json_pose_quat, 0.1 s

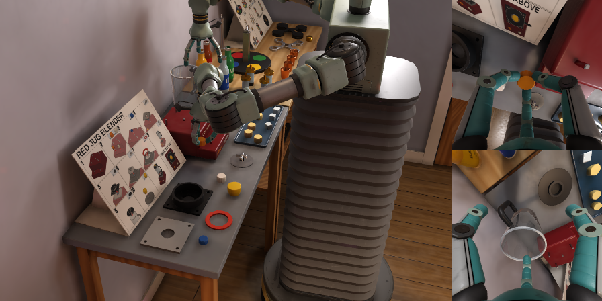R 605 -259 230, 0 0 -100, -42 91 0, 138, tips 0 -77 147, 67 39 147, -67 39 147. L 496 149 113, 13 4 -99, 70 -71 6, 25, tips 0 19 145, 18 -11 145, -19 -11 146. Base. Camera 57 1598 1084, 20 -81 -56, -97 -23 0
{"right": {"position": [0.605, -0.259, 0.230], "rotation": [0.001, 0.217, -0.976, -0.001], "gripper": 0.138, "thumb": [0.000, -0.077, 0.147], "index": [0.067, 0.039, 0.147], "middle": [-0.067, 0.039, 0.147]}, "left": {"position": [0.496, 0.149, 0.113], "rotation": [0.007, 0.921, 0.383, 0.067], "gripper": 0.025, "thumb": [0.000, 0.019, 0.145], "index": [0.018, -0.011, 0.145], "middle": [-0.019, -0.011, 0.146]}, "base": [0.000, 0.000, 0.000]}

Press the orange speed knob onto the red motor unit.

{"right": {"position": [0.605, -0.259, 0.229]}, "left": {"position": [0.481, 0.105, 0.143], "rotation": [0.013, 0.953, 0.297, 0.065], "gripper": 0.010, "thumb": [0.000, -0.001, 0.135], "index": [-0.008, 0.005, 0.128], "middle": [0.008, 0.004, 0.129]}}
